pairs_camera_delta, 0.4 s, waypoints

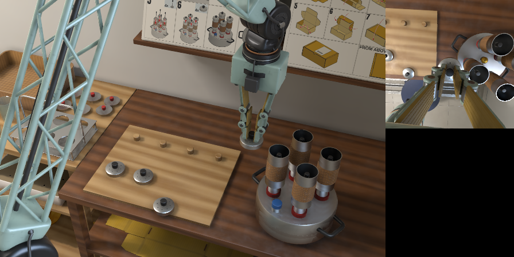R 160 6 1311, 0 76 65, 91 27 -32, 18. Camera 1145, 0 -76 -64

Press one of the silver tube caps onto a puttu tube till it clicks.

position x=+96 y=-10 z=-39 rotation rx=-0.3 ry=+0.2 rz=-0.3 grip=-10
